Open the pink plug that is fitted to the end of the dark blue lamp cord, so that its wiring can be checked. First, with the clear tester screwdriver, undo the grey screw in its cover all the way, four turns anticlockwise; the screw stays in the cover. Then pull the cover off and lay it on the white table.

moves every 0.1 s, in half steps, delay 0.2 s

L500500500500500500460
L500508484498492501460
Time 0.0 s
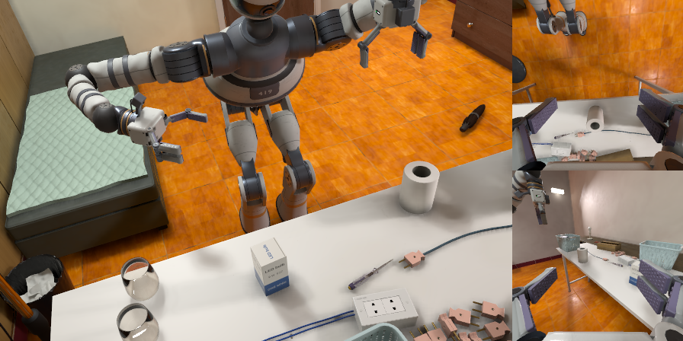C541 R448639445594507465465502406120e359638522 L562622479500600500597500524120e597597527

L498518460493478504460
L496526439488468507500
L496528431483464508460
L496530431483464508460e501518480
L496530429483462510460e502524476
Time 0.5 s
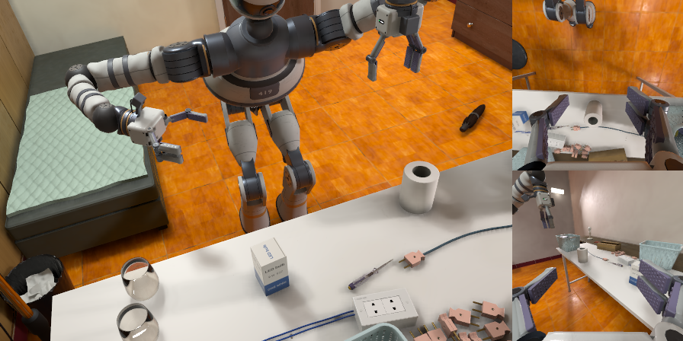C541 R448639445594507465465502406120e359638522 L562626471497600495593504537079e596598525

L496530431483462510460e500522475
L496530429483462508461
L496530431483464508500
L496530429483464508500
L496530429483462510500
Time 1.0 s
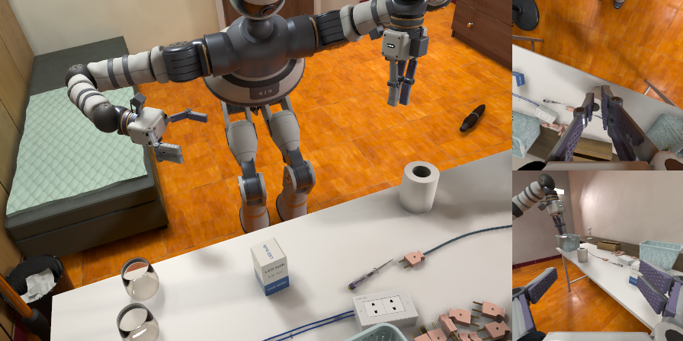C541 R448639445594507465465502406120e359638522 L561633454494598482577516562001e596602520

L497530427483460508500
L497532425481460509500
L498534423481460509500
L498538423481462509500
L498538423483462508500
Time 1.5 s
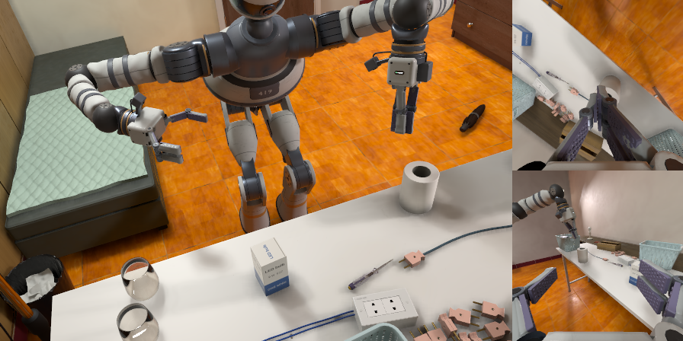C541 R448639445593507465465502406120e359638522 L560641437495595468552530580000e593604514

L500540423483464508500
L499540425483464508500
L501540426483466508500
L501542428486468507500
L501544428486470507500
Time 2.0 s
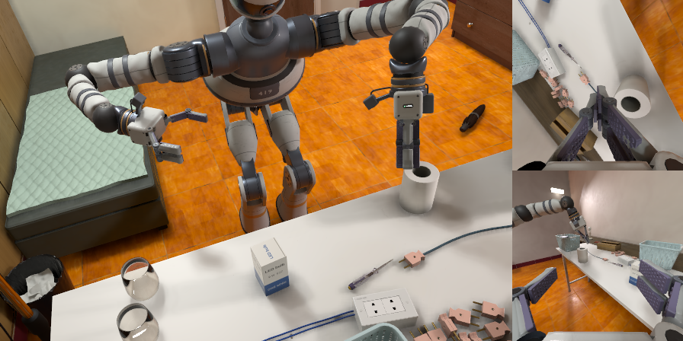C541 R448639445593507465465502406120e359638522 L560650419501590456525542587000e589607506

L502544430486472505500
L502546430488474505500
L504550431488474505500
L505554429486474507500
L504556424486472507500
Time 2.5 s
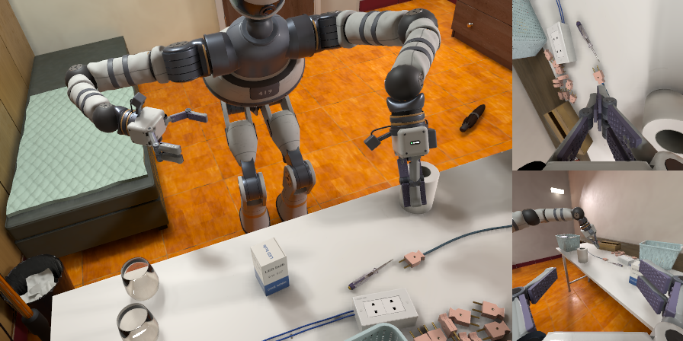C541 R448639445593507465465502406120e359638522 L560661402507586449502551586000e580613496

L504554424486472505500
L503554426488474505500
L503540443489480503500
L501526465493488502500
L500510484496494501500
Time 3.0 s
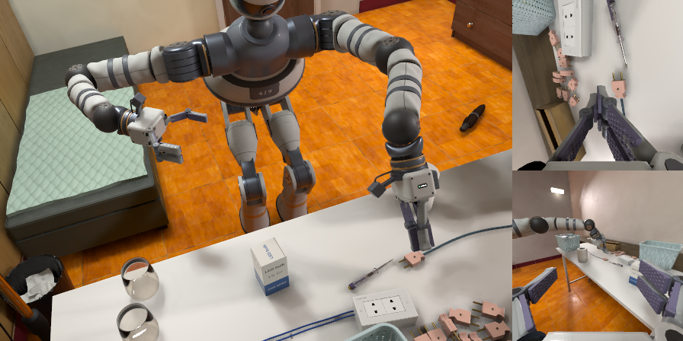C541 R448639445593507465465502406120e359638522 L561674385515582445481557580000e566624485

hold
hold
hold
L502518499498498499500
L504538499
L504550499498498499500
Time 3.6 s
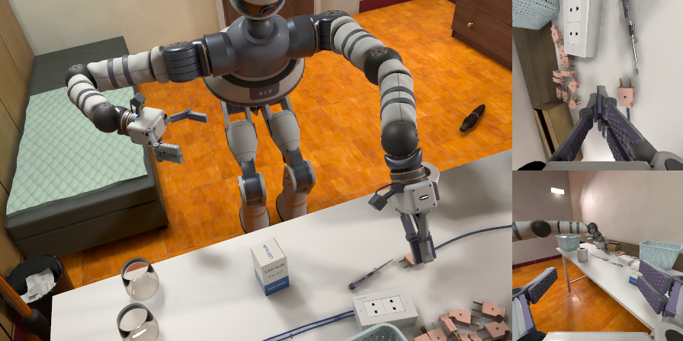C541 R448639445594507465465502406120e359638522 L561676382516581443477559577000e559628482

L504544501
L502534501
L502524501
L502514501
hold
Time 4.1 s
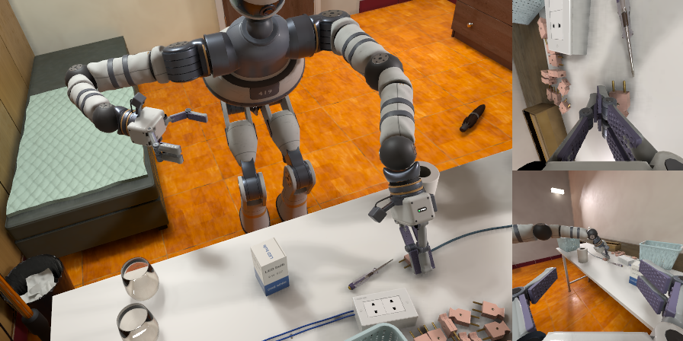C541 R448639445594507465465502406120e359638522 L562685382517580443476560576000e560632482

hold
L501504502502502501500
L498498506504504501500
L497496512506508502500
L493496519510514503500
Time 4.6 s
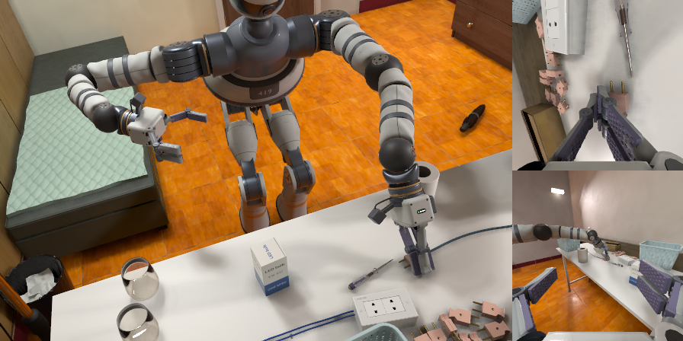C541 R448639445594507465465502406120e359638522 L562686382517580442477560576000e560632482

L491498525512520503500
L490500528514524504500
L490500528516526502500
L491500527518526503500
L491500525518528503500
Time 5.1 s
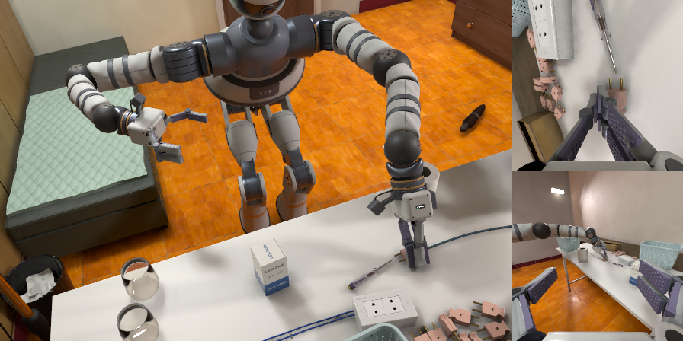C541 R448639445594507465465502406120e359638522 L560685387509584447486554583000e565631484

L491500525516528500500
L491500525516528500500
L492500523517524498500
L492502521515522498500
L491502518513520499500
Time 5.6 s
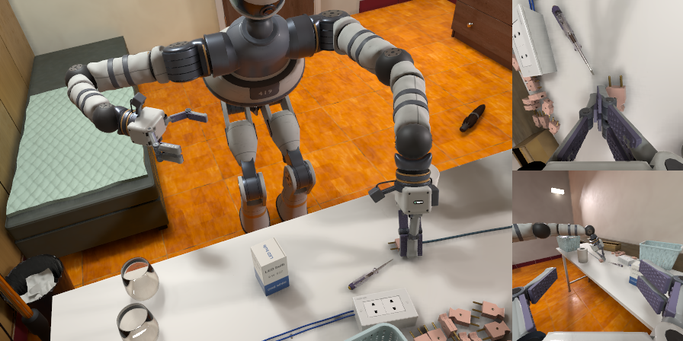C541 R448639445594507465465502406120e359638522 L558685393498591458505542590000e566630484

L494502515509516498500
L495500511506510500500
L498500506504506499500
hold
hold
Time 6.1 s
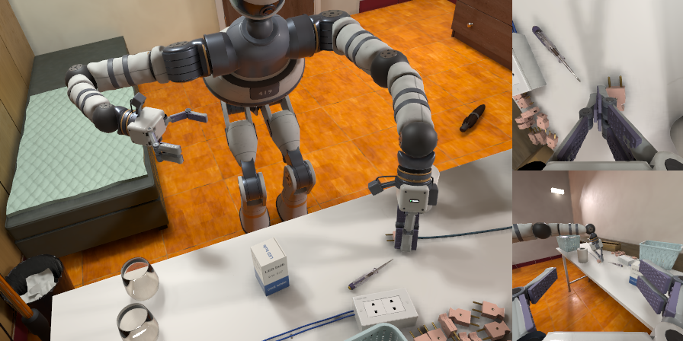C541 R448639445594507465465502406120e359638522 L557685397493594467519534592000e563630483

hold
L499486498
L499472496
L497460495
L499462496499494502500
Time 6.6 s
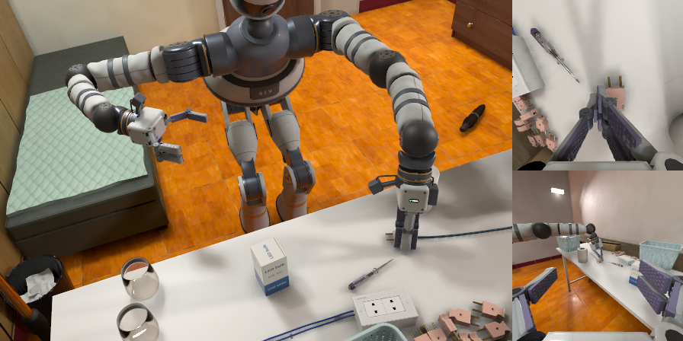C541 R448639445594507465465502406120e359638522 L557685397493595468520533592000e562630483

L499474496503460513500
L501490498505422526500
L500500500510398534500
L502500501509390536500
L500500500509392536500
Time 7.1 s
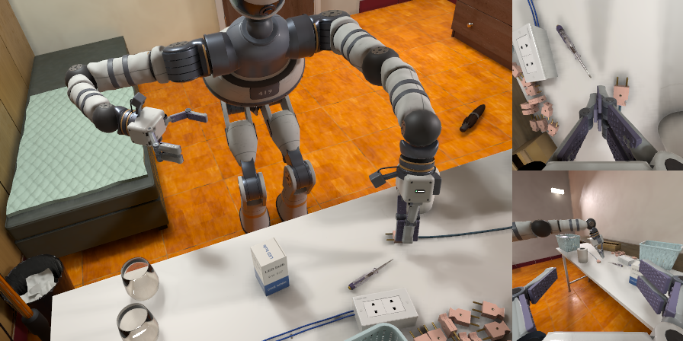C541 R448639445594507465465502406120e359638522 L556678396493594468496532595000e558627482

L500500500507390537500
L500500500507390537500
L500500500509388538500
L501500498509390538500
L498500499509390538500
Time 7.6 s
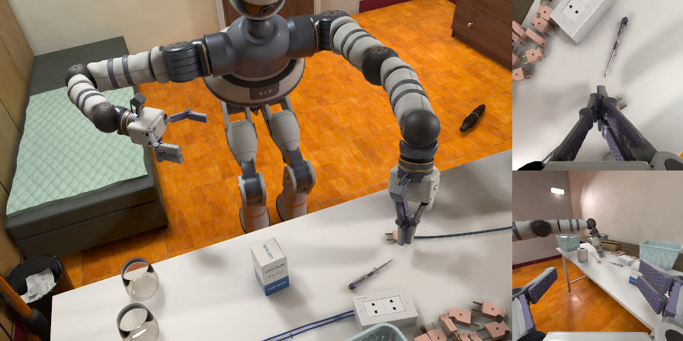C541 R448639445594507465465502406120e359638522 L556678396493595468417512554000e558627482

L500500500507390537500
L500500500507392537500
L500500500509392538500
L500500500509390538500
L500500500509390538500
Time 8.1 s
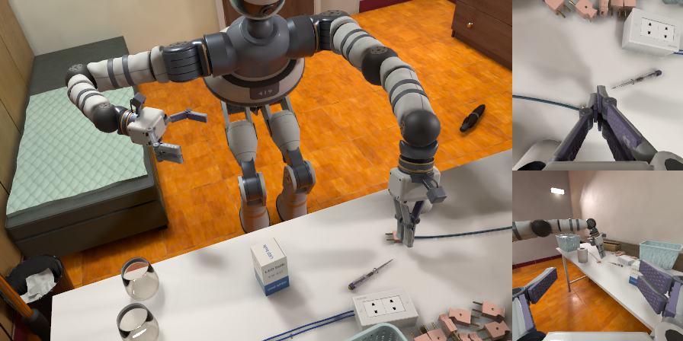C541 R448639445594507465465502406120e359638522 L556678396493594468407482467000e558627482

L500500500509392536500
L500500500509392536500
L498500499509390538500
L500500500507390537500
L497500497505396536520
